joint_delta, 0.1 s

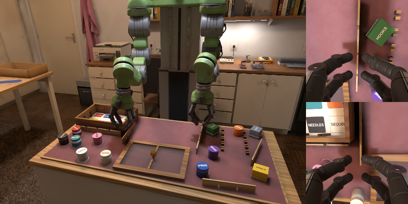R joints -12 6 50 61 98 164 23, 537 -133 919, 0 -12 -99, -2 99 -12, 15, tips 18 -16 146, 18 15 146, -18 15 146, -18 -15 146. L joints 0 -31 77 72 105 165 14, 427 196 920, 0 0 -100, 3 100 0, 15, tips 18 16 147, 18 -15 147, -18 -15 147, -18 15 147. Torso joints 703. Base. Camera 1259 251 1374, -87 -29 -40, -30 95 -3

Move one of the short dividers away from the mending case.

R499508460527517483518499t500500500i500500500m500500500r500500500 L500501499500500500500501t500500500i500500500m500500500r500500500 B500500500
